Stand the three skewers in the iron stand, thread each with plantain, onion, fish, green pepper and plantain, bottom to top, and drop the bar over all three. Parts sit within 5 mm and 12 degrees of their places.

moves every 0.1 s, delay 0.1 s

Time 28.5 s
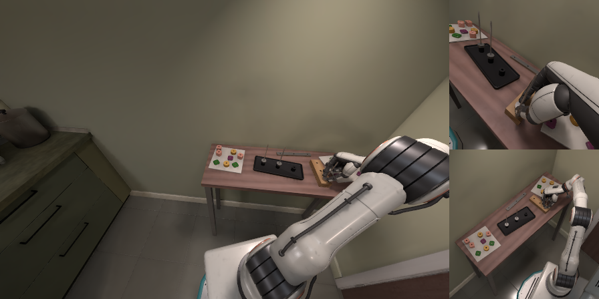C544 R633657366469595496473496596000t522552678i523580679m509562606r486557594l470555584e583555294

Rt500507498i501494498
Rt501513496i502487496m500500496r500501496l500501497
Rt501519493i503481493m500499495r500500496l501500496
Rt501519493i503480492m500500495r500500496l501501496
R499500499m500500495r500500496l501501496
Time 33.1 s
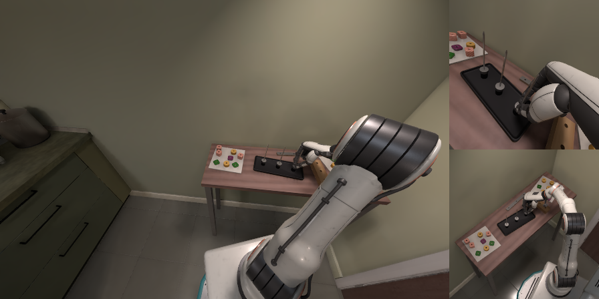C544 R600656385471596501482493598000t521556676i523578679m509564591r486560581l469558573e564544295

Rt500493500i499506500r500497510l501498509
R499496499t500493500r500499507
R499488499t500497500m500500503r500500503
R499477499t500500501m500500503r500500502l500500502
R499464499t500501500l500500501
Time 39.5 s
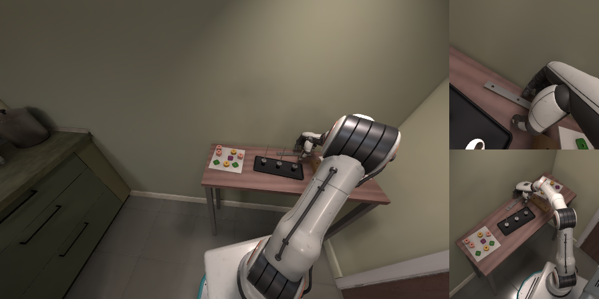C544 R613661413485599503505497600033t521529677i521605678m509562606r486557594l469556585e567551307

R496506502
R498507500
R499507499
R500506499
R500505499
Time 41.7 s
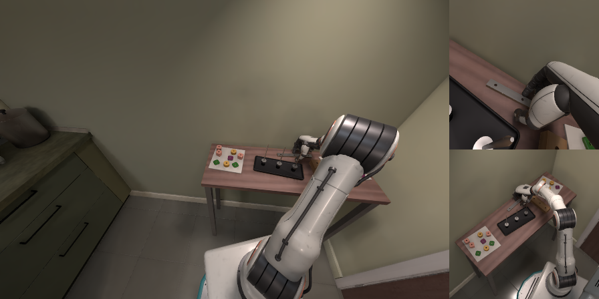C544 R611666411487599504505497600017t522544676i522604678m509562605r486557594l469556585e566551307

R502500495
R506499495500498500500t500502501
R509498496500496500500
R513498497500495500500t499503500
R514499497500495500500t499504500
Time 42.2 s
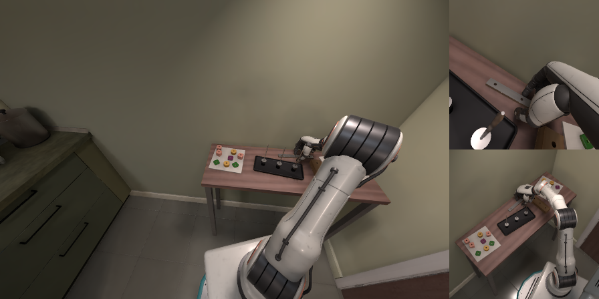C544 R614666409487599504502497600014t522547677i522604678m509562605r486557594l469556585e568551307

R512500498500495500500t500504500
R510500498500496500500t500504500
Rt500504500
Rt499504500
Rt499504500
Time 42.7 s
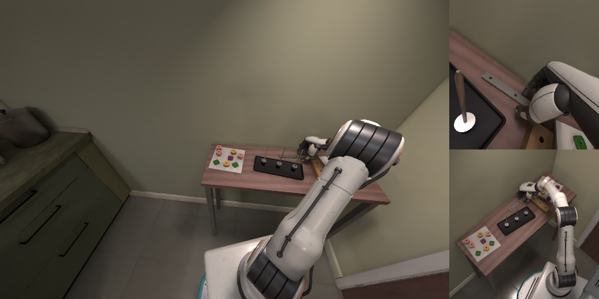C544 R620666408486599503495497600008t522553677i522604678m509562605r486557594l469556585e572555308

Rt500504500
hold
Rt500503498i500494499m500500499r500500499l501500499
Rt500504498i500493499m500500496r500501497l501500497
Rt500504498i500493499m500500496r500500496l501501496
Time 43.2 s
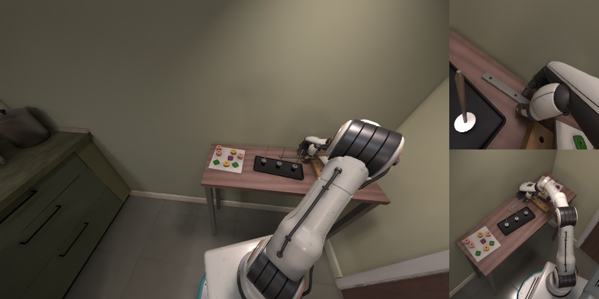C544 R620666408487599502495497600003t522559677i522603678m509562605r486557594l470556585e572555308

Rm500500496r500501496
R497499500500502500500
R491498500500506500500m500500498l500500499
R486498501500509500500
R484498501500509500500t501503499
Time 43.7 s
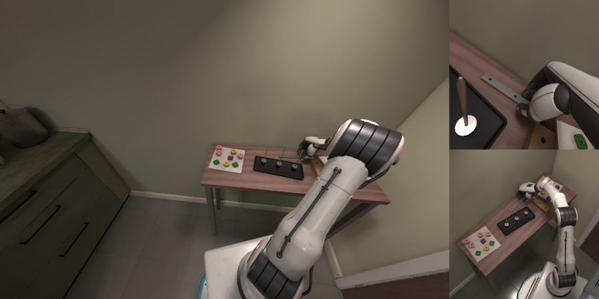C544 R618667408486599503499497600000t521560675i522599678m509562600r486558589l470557580e571554308

R488499502500507500500
R493499502r500500499
R497499502501501499500
hold
R499499500500500500500
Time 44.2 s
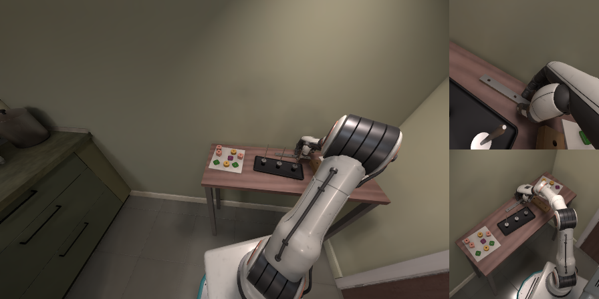C544 R613666410487599505509496600000t521560675i522599678m509562599r486558588l470556580e566551306

hold
hold
R505498497500497500500
R510498495500494500500
R514498493500492500500
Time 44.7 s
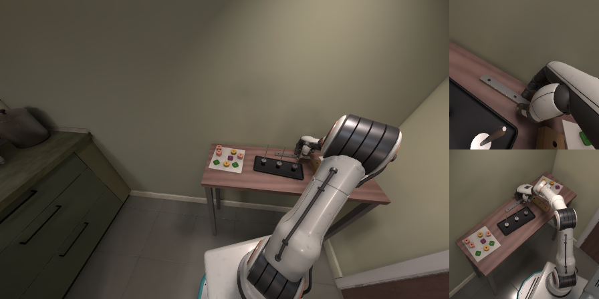C544 R614666410487599504507497600000t521560675i522599678m509562599r486558588l470556580e567551307

R516498492500491500500
R515499493500492500500
R513499494500493500500
R509500495500494500500
R507500497500496500500
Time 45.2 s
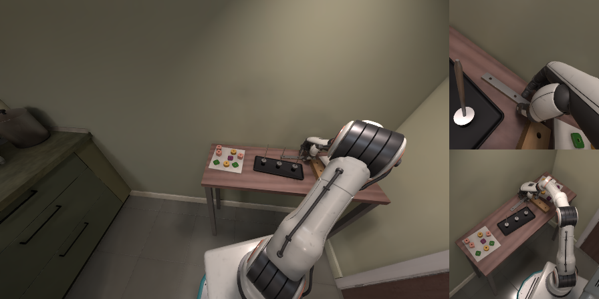C544 R622666406487599502492497600000t522560675i522599678m509562599r486558588l470556580e573555308

R503500498
hold
hold
Rt500502500i500498500
R498499500t500501500i500499500
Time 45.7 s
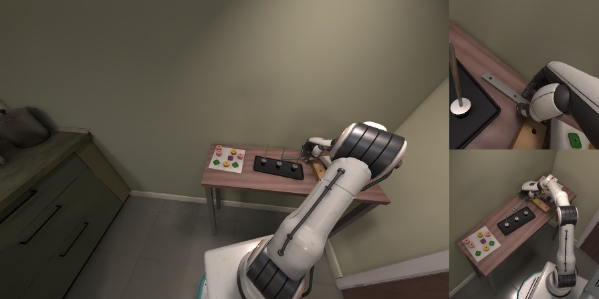C544 R624667406487599501488497599000t522560675i522599678m509562599r486558588l470556580e575557309

R498498501t500499500i500501500
R498498502i500501500
R497498502t500498500i500502500
R497497502t500497500i500503500
R496492502t500491500i500506500m500500501r500500501l500500501
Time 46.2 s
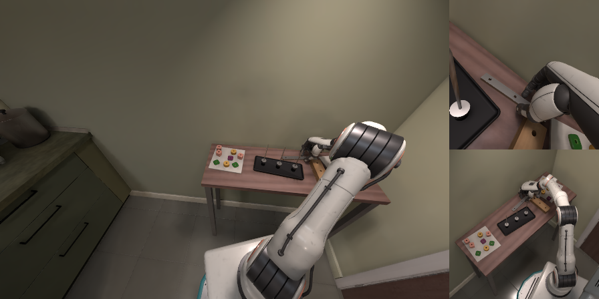C544 R623666407487599501489497599002t522558676i522601678m509562599r486558588l470556580e575557309

R497487501t500482500i500508500m500500503r500500503l500500502
R501481499501501500500t500480501i500505500m500500505l500500502
R508476498500502500500t500485501i500501500r500500503l500500502
R522473497500506501500i500497500m500500503r500500503l500500502
R536474496500511501500i500496500
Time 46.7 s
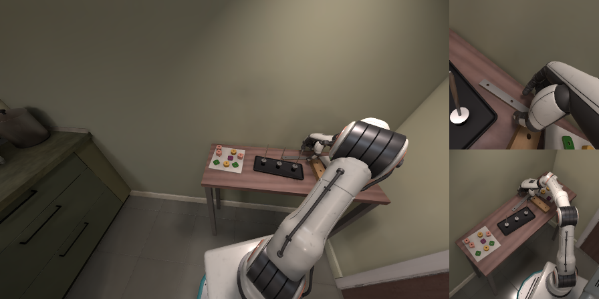C544 R624659407487599502490497599028t522536677i522609678m509562604r486558591l469556582e574555307

R547481495499514501500i500496500l501499501
R550490496499515501500t500499500i500496500l501499501
R552497497500516501500i500496500
R552501498500515500500i500496500
R552504499499515500500
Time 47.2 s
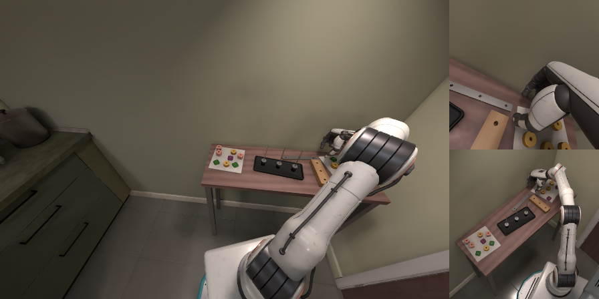C544 R649651406484599504515498599028t521533677i522603678m509561605r486558593l470555584e581560307

R551506500499515500500
R551508501500515499500
R549510502500515499500
R540511501500512499500
R529510501500509499500
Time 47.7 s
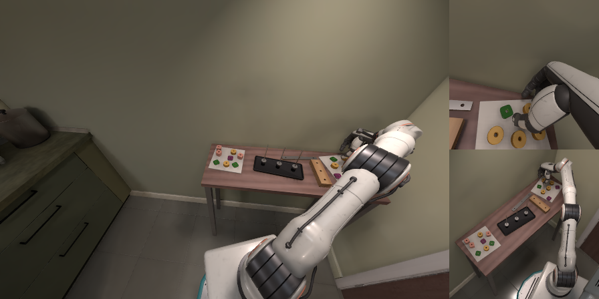C544 R677654406484598507542501591027t521533677i522600678m509561605r486558593l470555584e594576311

R516505501
hold
hold
hold
R499508500
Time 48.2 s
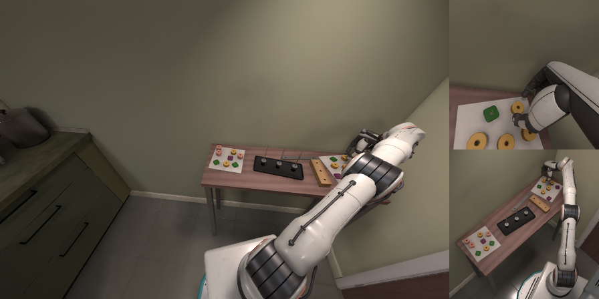C544 R685657407485599508549501587027t521533677i522600678m509561605r486558593l470555584e598583312

R499515500
R499516500
R499510500
R499505499
hold
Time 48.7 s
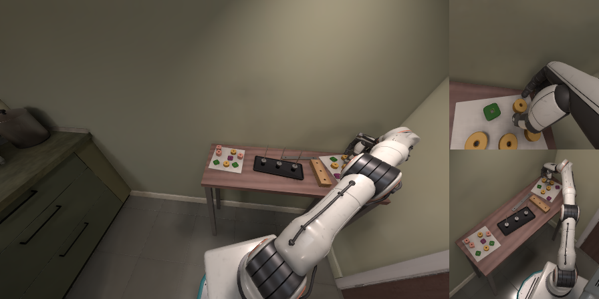C544 R685663407485599508549500587027t521533677i522600678m509561605r486558593l470555584e598584313

hold
hold
Rt500506500i499495500
Rt500511500i500490500
Rt500511500i500489500
Rt500504499i500496499m500500499
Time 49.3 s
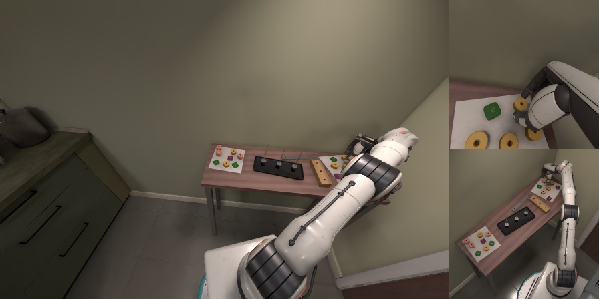C544 R685664407485599508549500587017t522540677i522594678m509561605r486558593l470555584e598585313

Rt501506498i501494498m500500496r500500496l500501497
Rt500508497i501493497m500500495l501501496
R498496499t501509498i501492498m500500495r500500496
R496491499t500509498m500500495r499500496l501501496
R486485498501498500500m500500496r499500496
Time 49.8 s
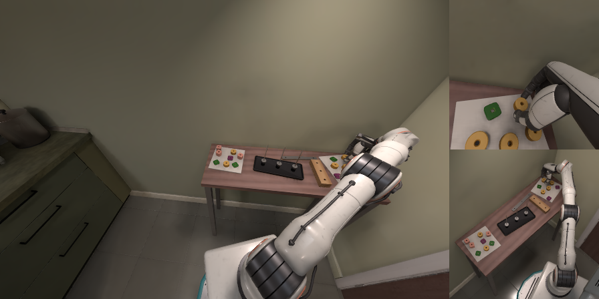C544 R684663407485599508549500587015t522541676i522594678m509562599r486558589l470556580e598584312

R472483497500496500500m500500496r500501496l500501497
R459481496500494500500t501508498i501491498m500500496r500501496l500501497
R452479496500493500500m500500496r500501496l500501497
R450477495500492500500m500500496r500501496l500501497
R450477495499492500500
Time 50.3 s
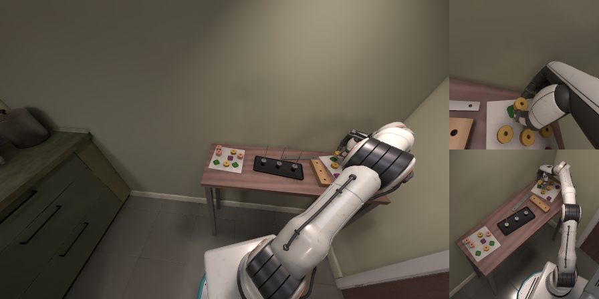C544 R666654405486599508541499591015t522541676i522594678m509562592r486558582l469558575e588568309

R450477496499492501500m500502498r499502498l500501498
R450476496499492501500
R450476496499492502500
R449476495499491502500
R449477495499491501500
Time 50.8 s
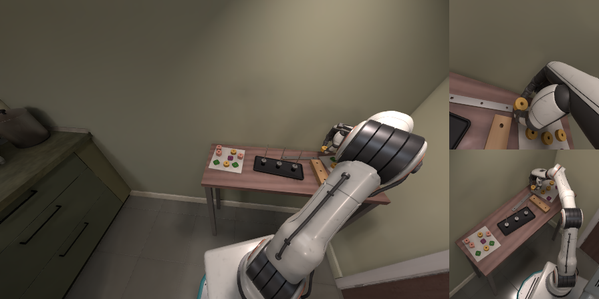C544 R640642403485599505528499596016t522541676i522594678m509564590r485560580l469560572e572551302

R449477496500492501500
R449477496500492501500
R449478495499492501500
R449479495499491501500
R448480496499491502500
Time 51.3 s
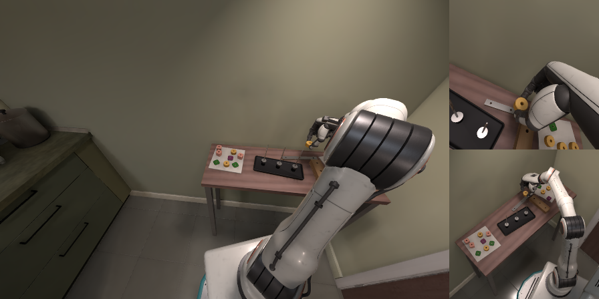C544 R613630401485599503513499599016t522541676i522594678m509564590r485560580l469560572e557541293

R447481496499492502500
R447483496499492501500
R447486495499491501500
R446488495500491501500
R447490496500492501500
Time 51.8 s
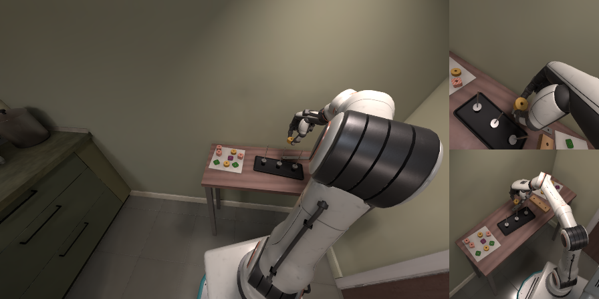C544 R585622398484599500498500600016t522541676i522594678m509564590r485560580l469560572e545536283

R447493496499492501500
R451497496499492501500
R461500497500493501500
R475500498
R489500499500498502500
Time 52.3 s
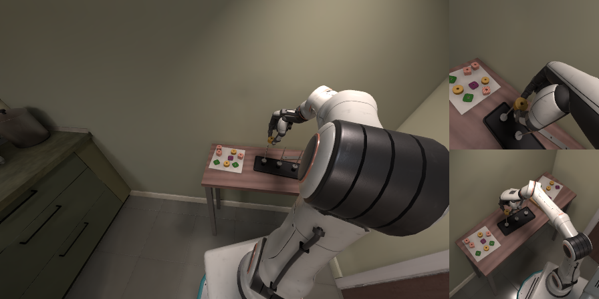C544 R560620397485599498485500599016t522541676i522594678m509564590r485560580l469560572e537534275

hold
hold
hold
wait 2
R501500499
hold
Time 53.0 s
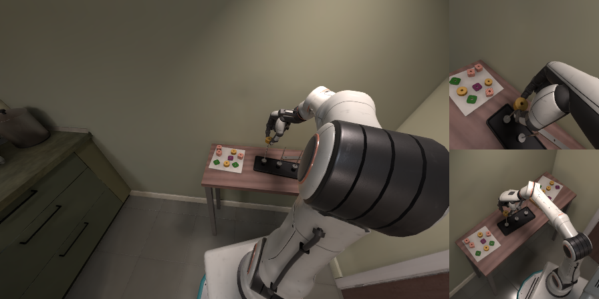C544 R559620397483599497484500599016t522541676i522594678m509564590r485560580l469560572e537534275

hold
R500499500
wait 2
R500504499
R500508498
R500509498
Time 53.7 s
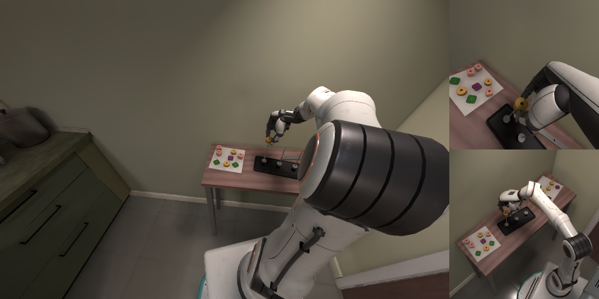C544 R559621397483599497484500599016t522541676i522594678m509564590r485560580l469560572e537534276

R500508499
R500509499
R500509499
R500506499
hold
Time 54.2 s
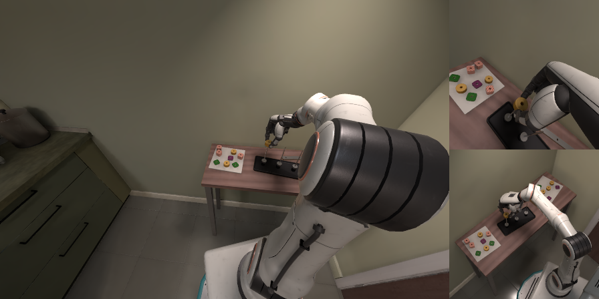C544 R559625396483599498484500599016t522541676i522594678m509564590r485560580l469560572e538534277

hold
hold
R500514500
R500527500
R500534499t499507498m500500499r500501499
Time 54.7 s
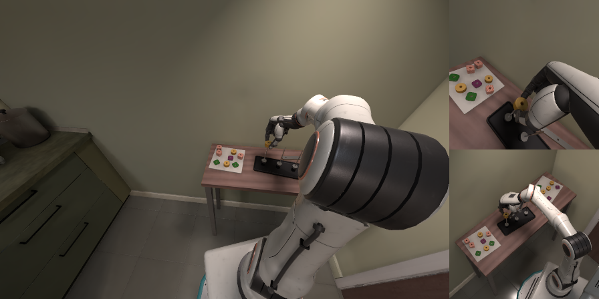C543 R559628397483599498484499599016t522541676i522593678m509564590r485560580l469560572e538534278

R500535499
R500535499
R500535499
R500534499
R500532499
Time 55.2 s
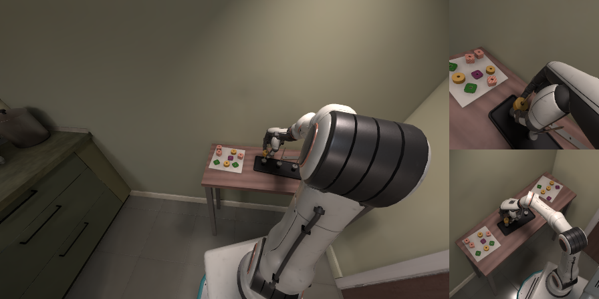C544 R559645397483598497483500599016t522541676i522593678m509564589r486561579l469560572e541535284

R500523499
R500513499
R500505499
hold
hold
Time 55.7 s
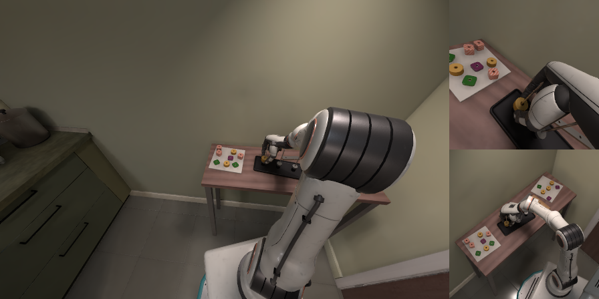C544 R559655397483598497484500599016t522541676i522593677m509564589r486561579l469560572e543537288

R500500499t499504499i500496499
Rt500499500i500499500
Ri500501500
R500499499t500499500i500502500
Rt500498500i500502500
R500497499t500497500i500503500
R500489499t500497500i500503500
R500477500t500497500m500499504r500499502l500499502
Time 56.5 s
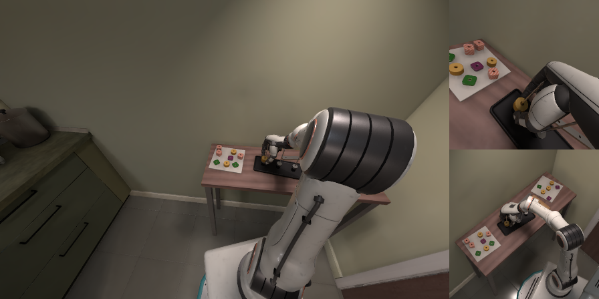C544 R559655396483599497484500599021t522538676i521596678m509564589r486561579l469560572e543537287

R500464500t500497500i500502500m500498509r501495505l501497507
R498456499m499498512r500497508l501498504
R491455499500499500500m499499510r500499505l501498507
R482459499499498500500m500500503r500500503l501499506
R469475499499496500500m500500503r500500503l501499506
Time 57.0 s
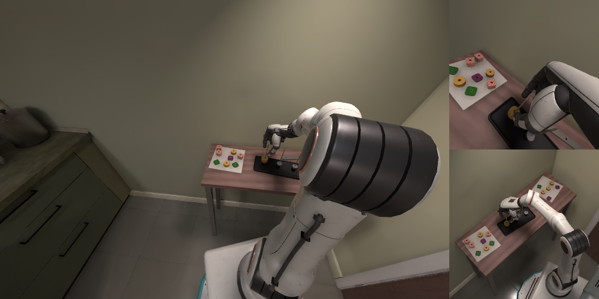C544 R558636396483599498483499599025t521534676i522600678m509561601r486557587l469557579e538534279

R458493500500494500500m500501503r500500503
R453509499500494500500r500500503
R453516499500494501500m500501502r500500503
R456522499500494501500r500500503
R458525499500495501500t500499500
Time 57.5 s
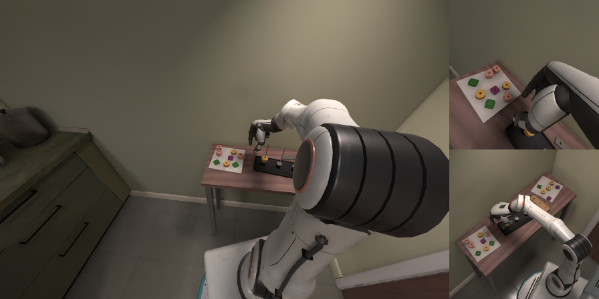C544 R536633396484599496474500597026t521534676i522600678m509562604r486557592l470556584e535534275

R459528498500495501500
R461529499501495501500
R462532499501495501500
R464532499501496501500
R472527499501497501500
